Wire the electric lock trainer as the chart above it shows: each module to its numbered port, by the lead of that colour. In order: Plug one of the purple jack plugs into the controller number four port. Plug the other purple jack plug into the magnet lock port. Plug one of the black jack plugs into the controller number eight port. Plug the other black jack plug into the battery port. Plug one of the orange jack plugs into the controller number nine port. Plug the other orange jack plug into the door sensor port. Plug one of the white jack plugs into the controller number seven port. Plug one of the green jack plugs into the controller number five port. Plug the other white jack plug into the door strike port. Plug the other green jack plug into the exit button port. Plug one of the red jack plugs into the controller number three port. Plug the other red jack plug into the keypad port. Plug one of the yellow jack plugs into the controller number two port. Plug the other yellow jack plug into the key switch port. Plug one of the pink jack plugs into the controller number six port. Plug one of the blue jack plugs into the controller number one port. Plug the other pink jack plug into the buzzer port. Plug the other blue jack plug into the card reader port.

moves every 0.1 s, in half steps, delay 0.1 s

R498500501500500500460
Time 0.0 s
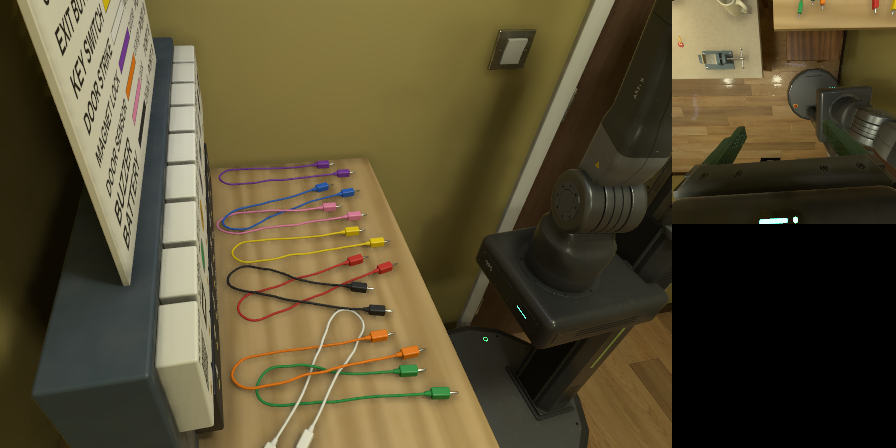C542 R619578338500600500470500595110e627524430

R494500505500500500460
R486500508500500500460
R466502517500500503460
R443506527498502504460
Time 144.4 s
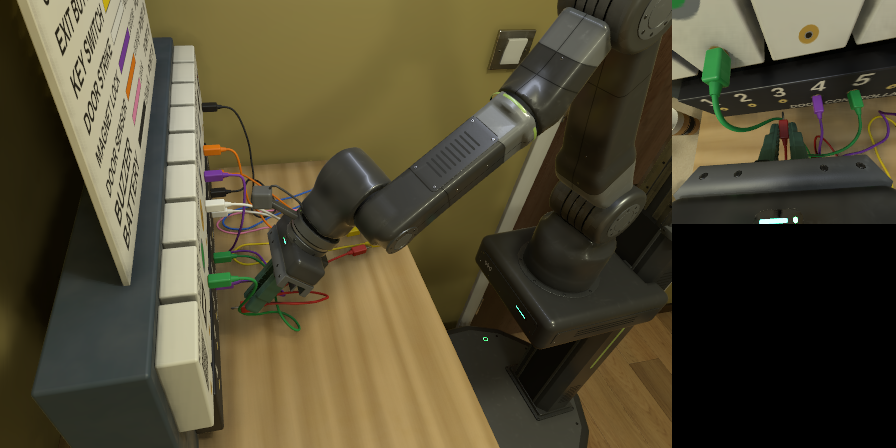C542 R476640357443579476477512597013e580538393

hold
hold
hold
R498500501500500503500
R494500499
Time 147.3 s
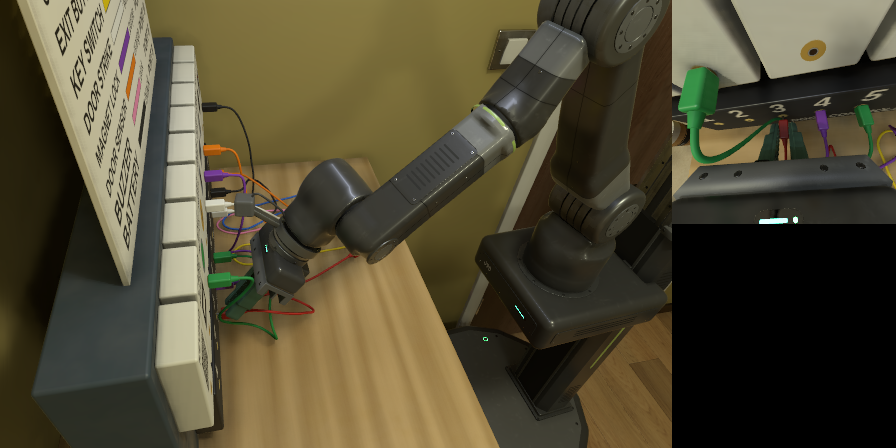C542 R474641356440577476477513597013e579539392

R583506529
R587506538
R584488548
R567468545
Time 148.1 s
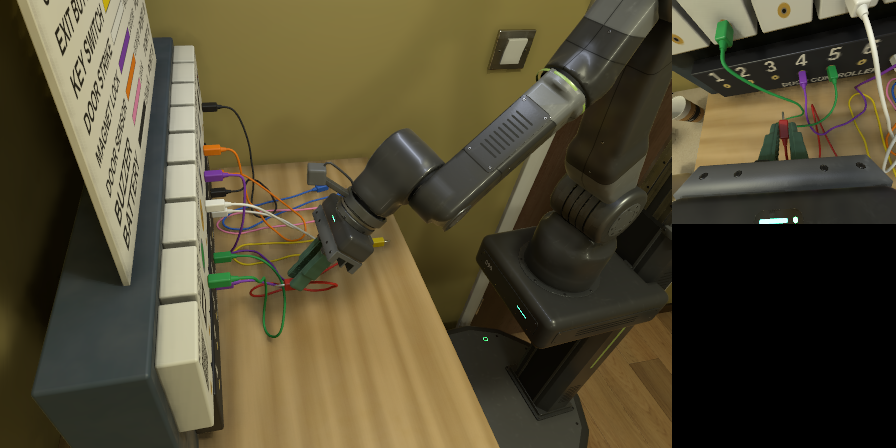C542 R489634362441577476477513597013e592532399

R429534470
R450550482
R469544491
R484532494
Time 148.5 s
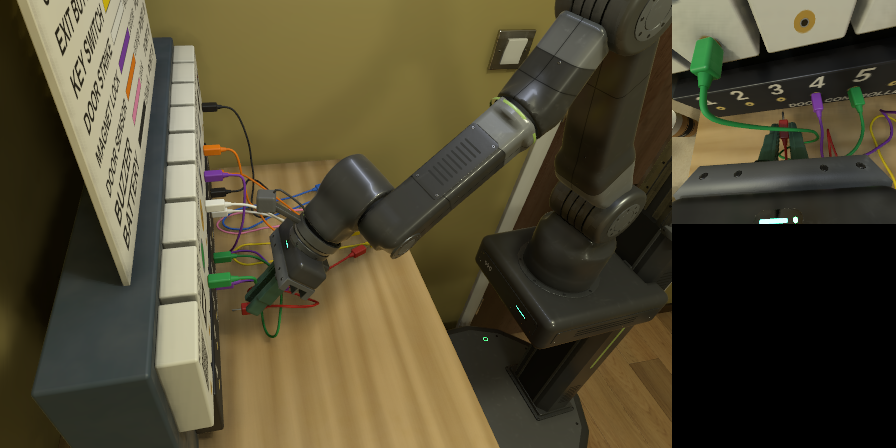C542 R477642357441577476477512597013e581538393

R493518497
R497508500
R500492500
R503480500
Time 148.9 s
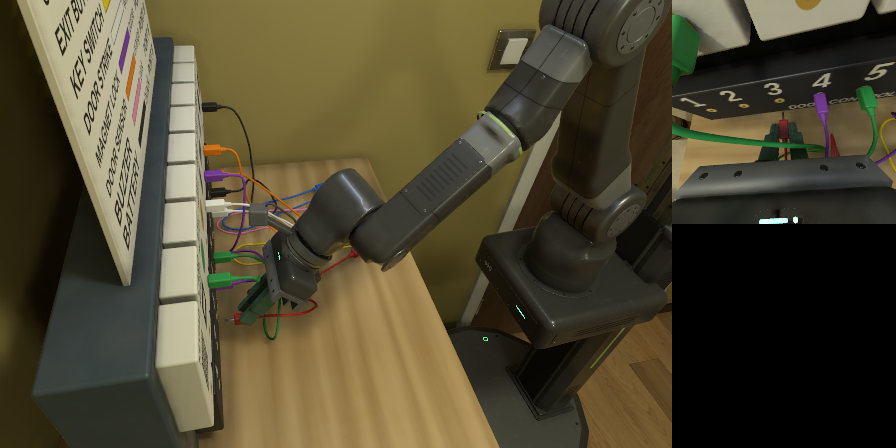C542 R475645356441577476477513597013e577541391

R503476500
R501478502
R501486502
hold
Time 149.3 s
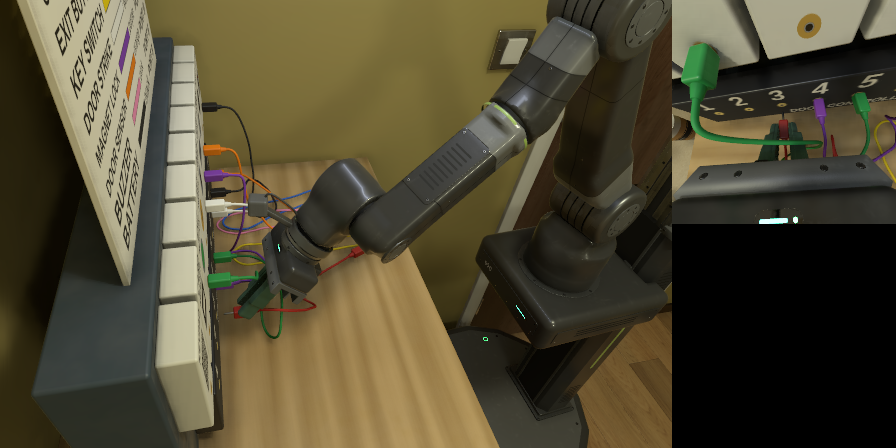C542 R475641356441577476477513597013e579539392

hold
hold
R497498500
R493498497
R492498499
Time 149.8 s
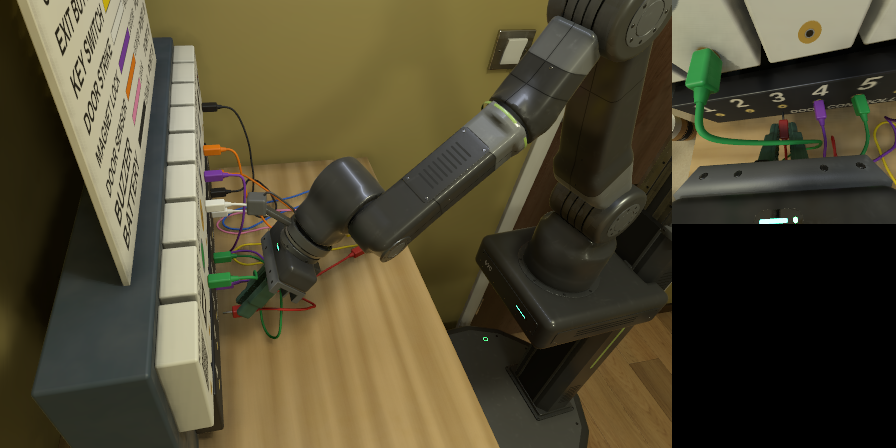C542 R475641356441577476477513597013e579539392

R493498500
R493498500
R492498499
R492498499
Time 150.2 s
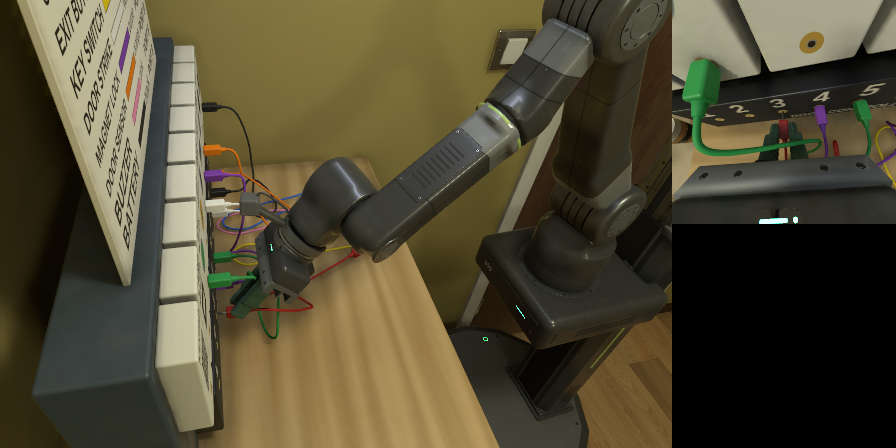C542 R472641356441577476477513597013e578540392

R492498499
R490498497
R488498497
R489498498
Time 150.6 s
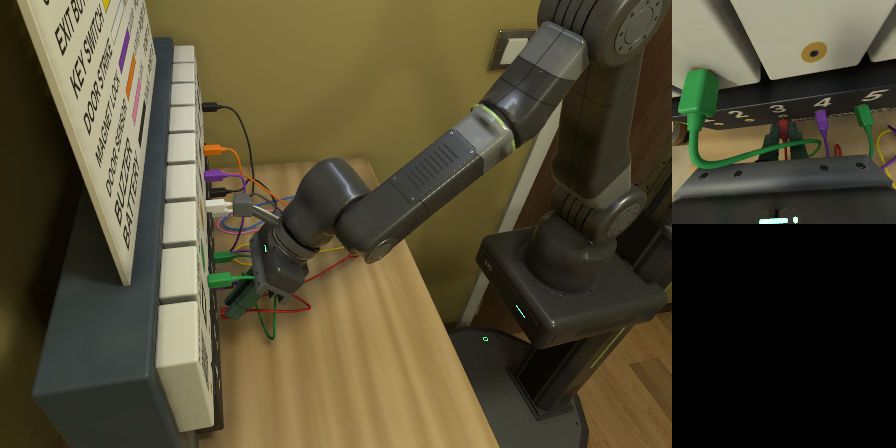C542 R471641355441577476478512597013e576541391

R488498497
R485498496
R482498496
hold
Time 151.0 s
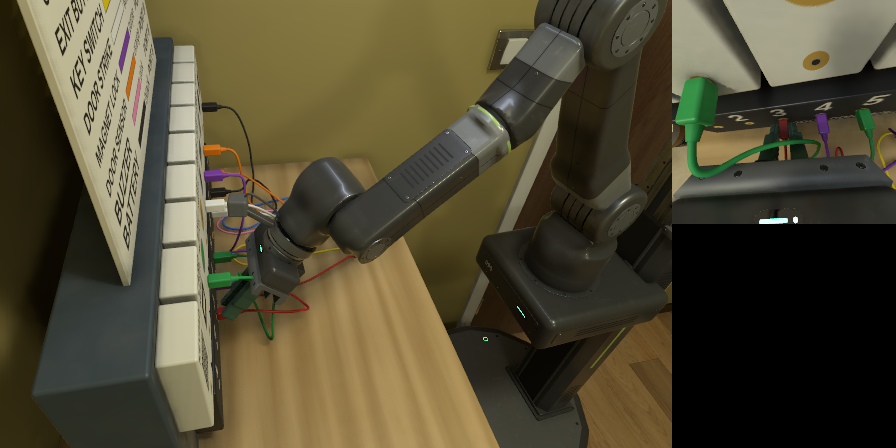C542 R469641355442578476477512597013e575542391

hold
R492498499
R494498499
R496498498
hold
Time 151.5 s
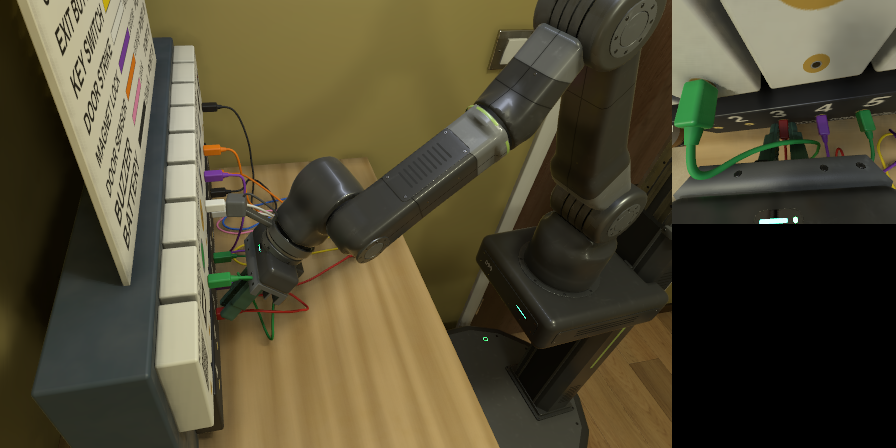C542 R469641355442578476477512597013e575542391

hold
R501498502500500500500
hold
hold
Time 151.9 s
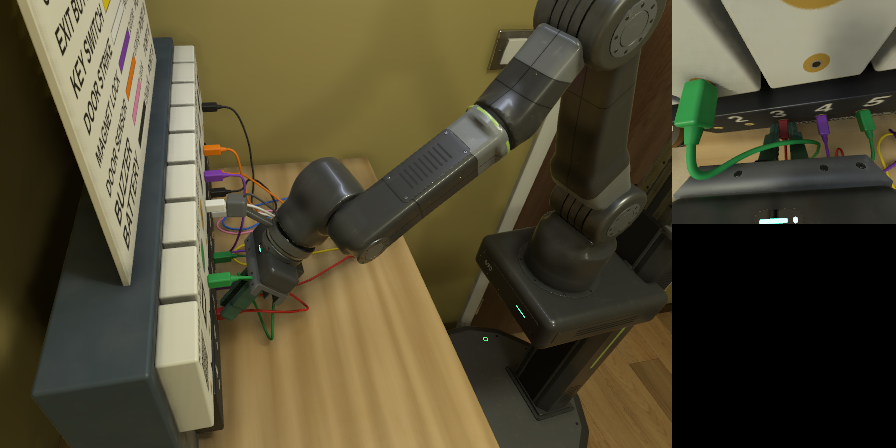C542 R469641355442578477478512597013e575542391

hold
hold
R503498500
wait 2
R503498500500500500515
hold
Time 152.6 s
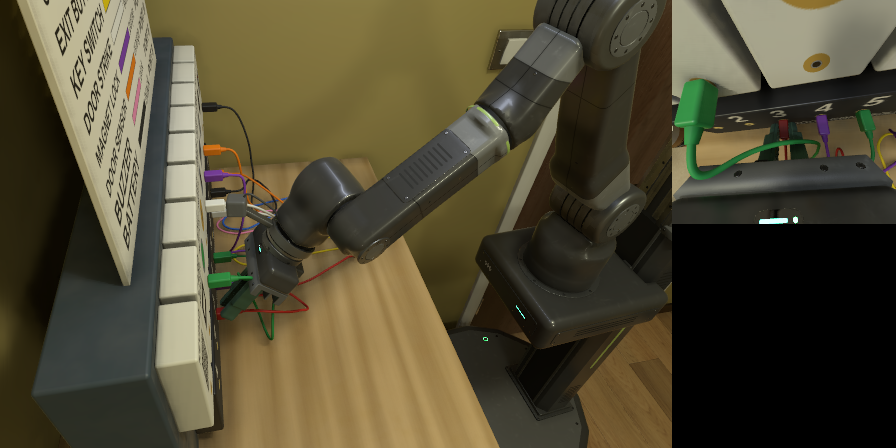C542 R469641355442578477478512597013e576542391

hold
hold
R501498502
hold
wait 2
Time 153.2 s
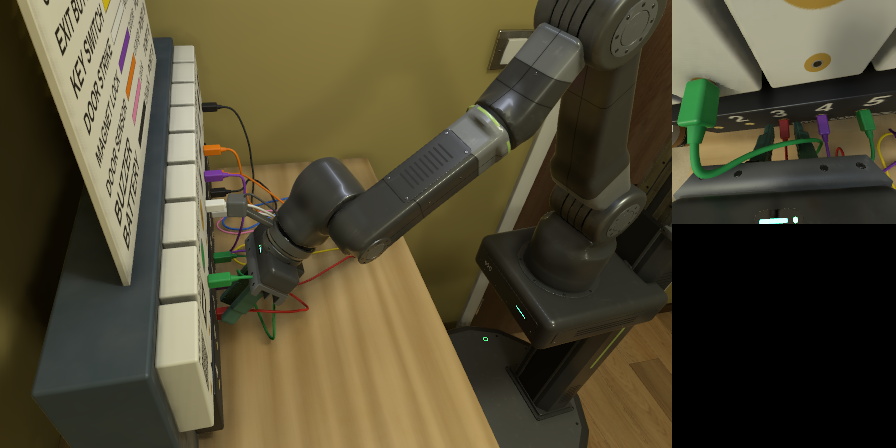C542 R469641355442578477478512597028e576542391

R505494504
R514490505500500503500
R535482511
R564478518
R592478525
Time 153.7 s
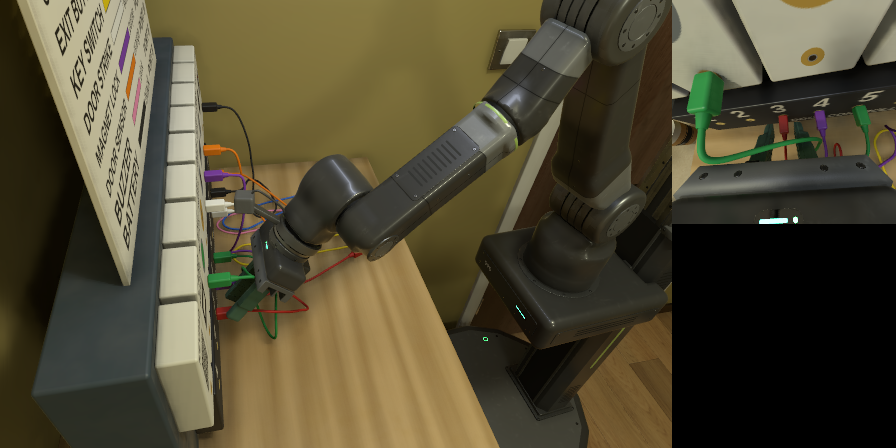C542 R473639356441577477477512597028e579539392

R607482529500502500500
R599484532500510500500
R585482532502520499500
R573470533502536499500
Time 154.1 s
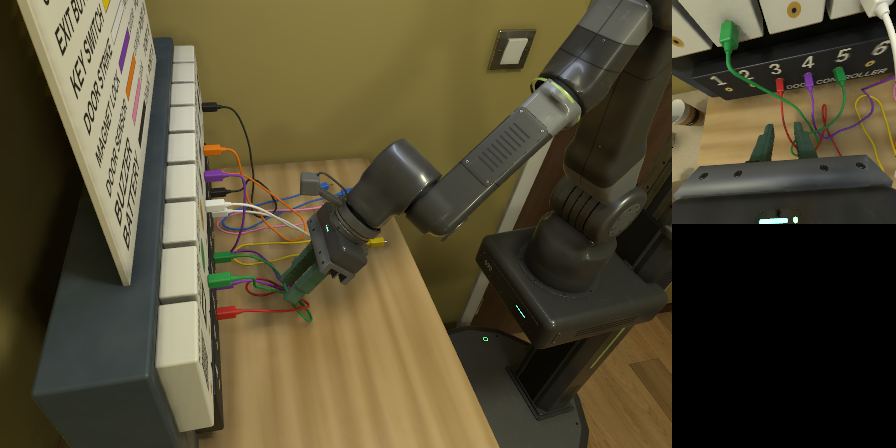C542 R495634363439577480482512598028e597530401

R568458540502552499500
R559452544502566499500
R550450545502574496500
R539454544502578496500
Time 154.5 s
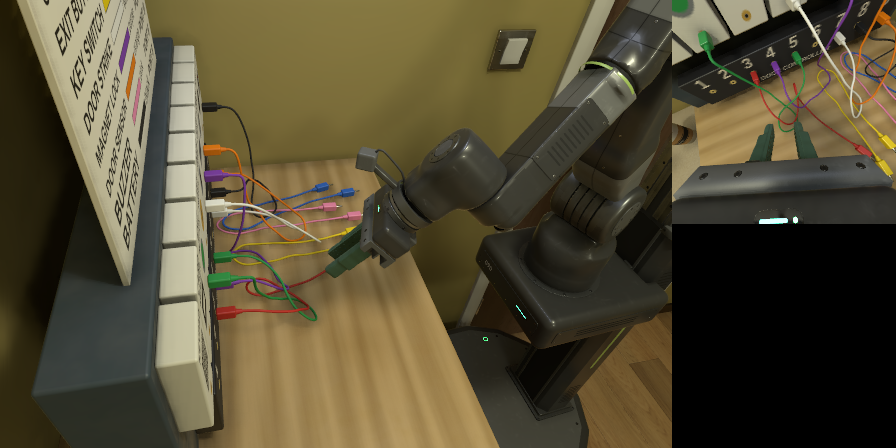C542 R509626371437577506523510597028e610526405

R533460543502580496500
R528468542504580495500
R524472540503580493500
R518478539501582494500
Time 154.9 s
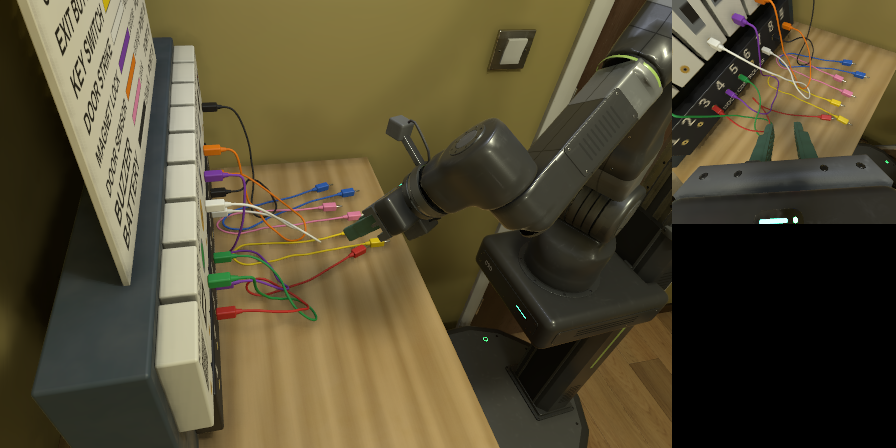C542 R515618379450578537567509574028e609527403

R514484537501582494500
R511488536500582493500
R507492537498582494500
R502496538498580494500
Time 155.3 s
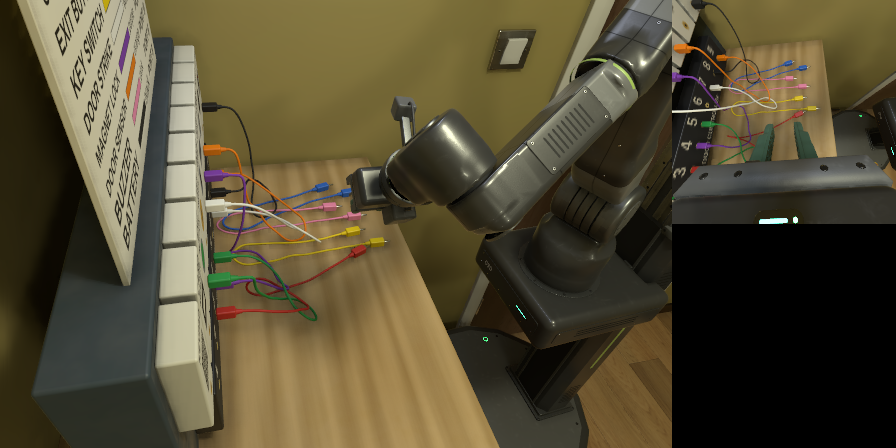C542 R518614387482580558597506523028e600530397

R497502537498580494500
R490510534498580497500
R485520533498578497500
R483542534498576497500
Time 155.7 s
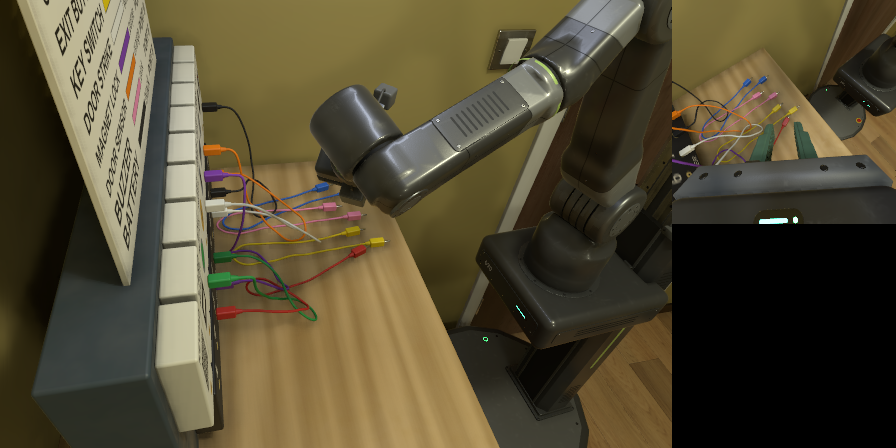C542 R517615396524581554590502457028e582537394

R483568532496568498500
R492596523497546500500
R504612512500524500500
R511604505
